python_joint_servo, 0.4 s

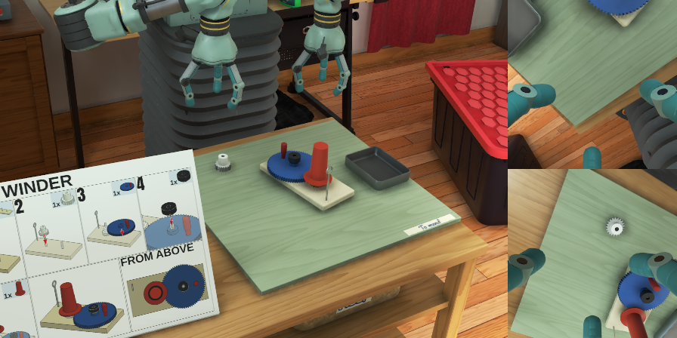R joints 92 36 -73 105 -135 137 109, 472 -167 224, -1 0 -100, 0 100 0, 79, tips 0 -53 147, 38 22 147, -38 22 147. L joints 99 34 -90 117 -118 111 -47, 427 123 180, 0 -1 -100, -8 -100 1, 79, tips 0 54 147, 38 -22 147, -39 -23 147. Torso joints 335. Base. Camera 1715 -677 925, -75 37 -55, 42 91 3
right.servo_j([1.603, 0.625, -1.275, 1.839, -2.353, 2.383, 1.908])
right.gripper.move(0.079)
right.move_thumb(0.000, -0.053, 0.147)
right.move_index(0.038, 0.022, 0.147)
right.move_middle(-0.038, 0.022, 0.147)
left.servo_j([1.722, 0.592, -1.567, 2.036, -2.054, 1.933, -0.828])
left.gripper.move(0.079)
left.move_thumb(0.000, 0.054, 0.147)
left.move_index(0.038, -0.022, 0.147)
left.move_middle(-0.039, -0.023, 0.147)
torso.move(0.335)
base.move(0.000, 0.000, 0.000)

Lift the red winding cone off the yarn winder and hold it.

right.servo_j([1.590, 0.359, -1.328, 1.514, -2.406, 2.293, 1.891])
right.gripper.move(0.056)
right.move_thumb(0.000, -0.036, 0.147)
right.move_index(0.030, 0.018, 0.147)
right.move_middle(-0.031, 0.017, 0.147)
left.servo_j([1.725, 0.594, -1.568, 2.039, -2.053, 1.936, -0.829])
left.gripper.move(0.050)
left.move_thumb(0.000, 0.036, 0.147)
left.move_index(0.027, -0.015, 0.147)
left.move_middle(-0.028, -0.016, 0.147)
